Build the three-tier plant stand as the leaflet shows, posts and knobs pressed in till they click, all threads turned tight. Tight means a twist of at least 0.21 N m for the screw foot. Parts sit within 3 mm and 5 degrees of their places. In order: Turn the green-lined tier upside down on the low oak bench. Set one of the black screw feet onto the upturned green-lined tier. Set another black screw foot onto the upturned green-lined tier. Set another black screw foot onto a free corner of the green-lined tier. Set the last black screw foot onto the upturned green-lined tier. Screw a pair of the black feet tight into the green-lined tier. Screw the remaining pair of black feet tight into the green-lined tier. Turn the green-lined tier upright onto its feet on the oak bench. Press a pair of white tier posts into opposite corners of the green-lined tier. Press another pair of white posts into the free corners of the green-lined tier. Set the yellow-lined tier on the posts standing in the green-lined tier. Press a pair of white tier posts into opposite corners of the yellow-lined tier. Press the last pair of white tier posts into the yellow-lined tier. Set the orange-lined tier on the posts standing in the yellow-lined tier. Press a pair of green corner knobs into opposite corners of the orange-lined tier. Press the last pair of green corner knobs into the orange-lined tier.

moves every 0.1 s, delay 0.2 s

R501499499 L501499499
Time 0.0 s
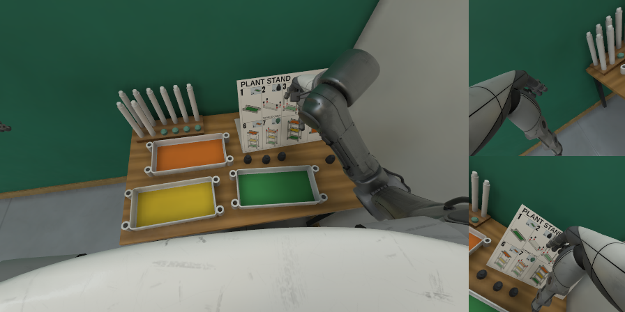C561 R544614352500600500489500599104t509490633i525612635m507613635r489613631e596626291 L335616319500600500512500401104t509510633i525388635m506387635r489387631e368610226 E494561

hold
Lr500511501
R501500499 Lr499545493
Li501500500r499563468
Lr500553443
Lr501524450
Lr501505473
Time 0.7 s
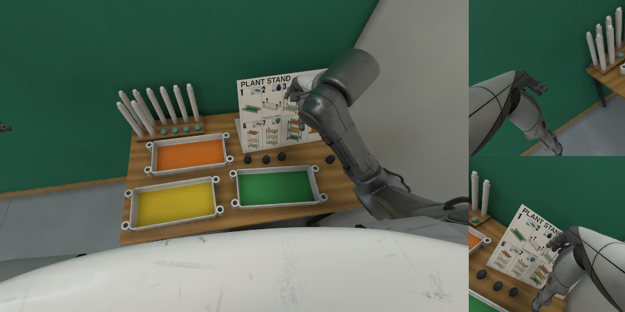C561 R544614352500600500489500599104t509490633i525612635m507613635r489613631e596626291 L335616319500600500512500401104t509510633i525388635m506387635r488444612e368610226 E494561

Lr501500492
hold
hold
Rr500489501
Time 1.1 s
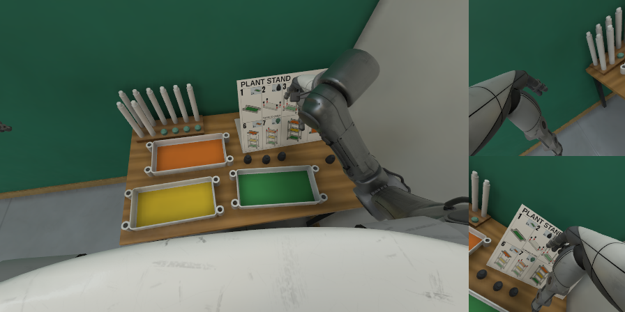C561 R544614352500600500489500599104t509490633i525612635m507613635r489613631e597626291 L335616319500600500512500401104t509510633i526388635m506387635r489457572e368610226 E494561

Rr499455493
Ri501500500r499437468
Rr500447443
Rr500476449
hold
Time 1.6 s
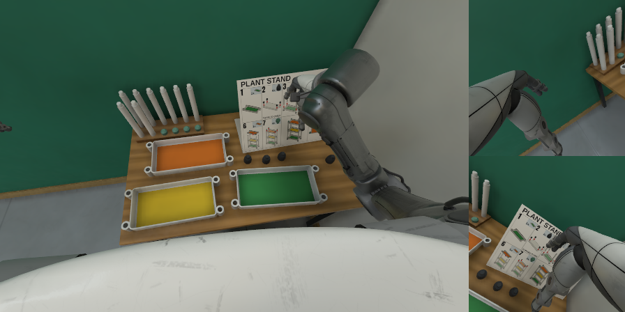C561 R544614352500600500489500599104t509490633i525612635m507613635r488556612e597626291 L335616319500600500512500401104t509510633i526388635m506387635r489457572e368610226 E494561

Rr501500492
Rt500502501i500499500
R496503501500498500500t501506501i500496501m500496500
R488509504500494501500t501509501i500493500m500493500
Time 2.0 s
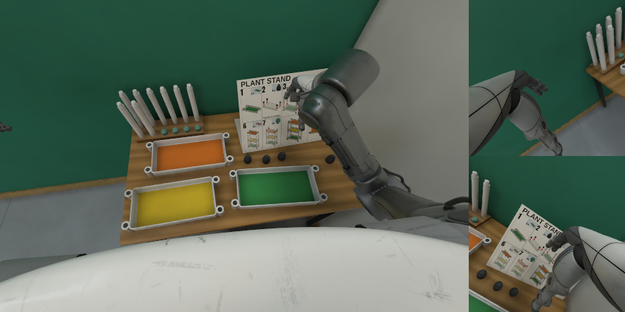C561 R544614352500600500489500599104t509490633i526612635m507613635r489543572e597626291 L335616319500600500512500401104t509510633i526388635m506387635r489457572e368610226 E494561

R477516508501489501500t502510500i500491500m500490500
R468523511501485501500t501507500i500490500m500489500
R461527513501482501500i500490500m500489500
R458530515501480501500t501502499i500489500m500489500
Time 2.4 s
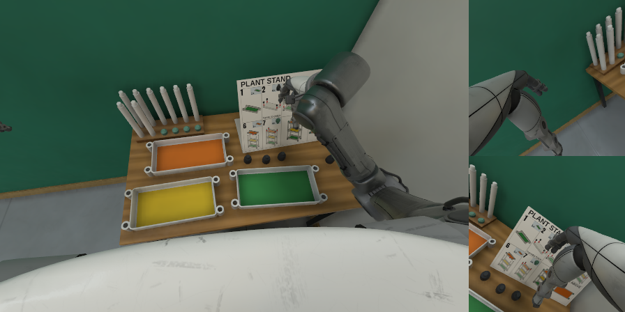C561 R537619355500600500478500598086t510501636i526603635m506604635r489543571e595627290 L335616319500600500512500401104t509510633i526388635m506387635r489457572e368610226 E494561

R456532515501480502500t501506500i500489500m500489500
R455532515501479502500t501509500i500489500m500489500
R455531515501479502500t502510500i500495500m500495500
R455531516501479502500t502510500i500495500m500495500
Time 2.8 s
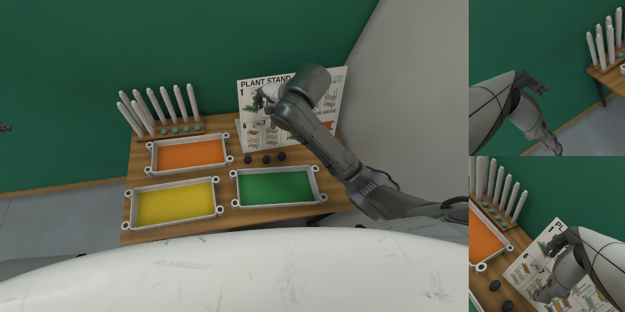C561 R520631361499600500452499588068t511506634i526589636m506590635r489543571e590628293 L336616319500600500512500401104t509510633i526388635m506387635r489457572e368610226 E494561

R455531516501480502500t500499500i500499500m500499500
R456531516501480502500t500511499i499491499m500492499r500500498
R456531515502479503500t500501500i500499500m500498500r501500500
R456530515502479503500t501504500
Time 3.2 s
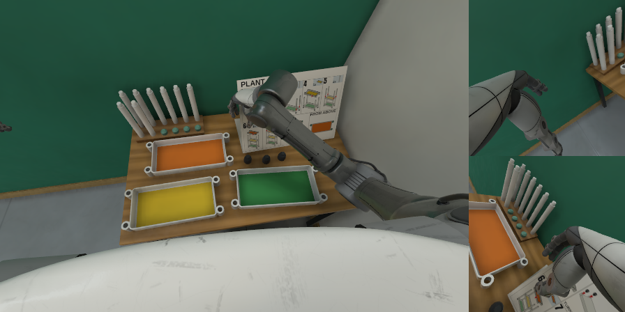C561 R501644367498600500429499571054t512513634i526583636m506584635r489543571e583626300 L336616319500600500512500401104t509510633i526388635m506387635r489457572e368610226 E494561

R458529515501481502500t500501500r500500501
R462526514501483502500i500501500
R469521511501486502500
R478514508501489501500
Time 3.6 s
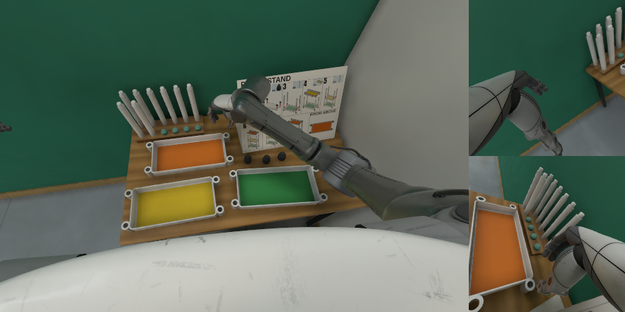C561 R483657373496600500412497548047t513519634i526582636m506582635r489543571e573622308 L336616319500600500512500401104t509510633i526388635m506387635r489457572e368610226 E494561

R487507504501493501500
R496502501
hold
R501499499
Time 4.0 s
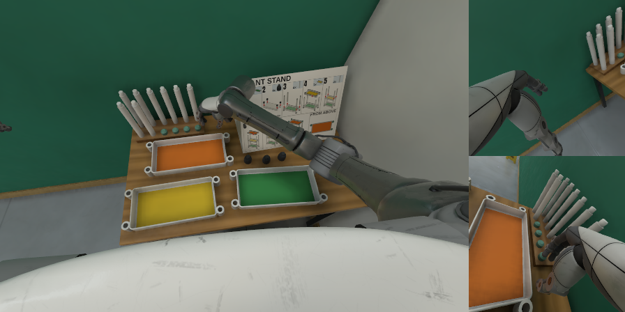C561 R475663376495600500407496535047t513519634i525582636m506582635r489543571e568619312 L336616319500600500512500401104t509510633i526388635m506387635r489457572e368610225 E494561

hold
hold
hold
R501498499
hold
